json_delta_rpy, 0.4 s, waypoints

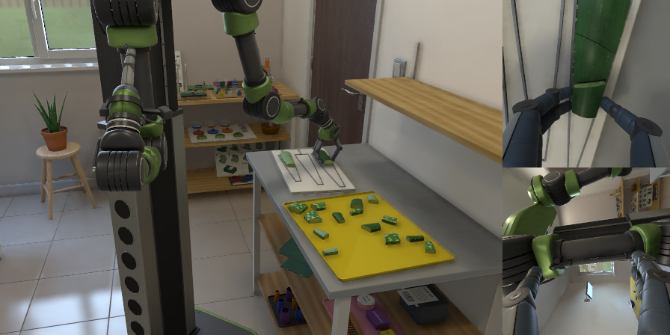R 117 -263 1324, -57 81 14, -12 9 -99, 126, tips 0 -75 146, 12 74 147, -12 74 147. L 221 715 843, 0 0 -100, 76 65 0, 37, tips 0 28 145, 12 -26 146, -12 -27 146. Base. Camera 784 -940 1530, -45 80 -39, 87 49 0

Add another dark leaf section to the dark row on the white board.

{"right": {"position": {"x": -0.1, "y": 0.3, "z": 0.1}}, "left": {"position": {"x": -2.1, "y": 2.3, "z": -12.8}, "grip": 0.18, "thumb": {"thumb_x": 0.0, "thumb_y": -1.0, "thumb_z": 0.0}, "index": {"index_x": 0.0, "index_y": 1.0, "index_z": 0.0}, "middle": {"middle_x": 0.0, "middle_y": 1.0, "middle_z": 0.0}}}
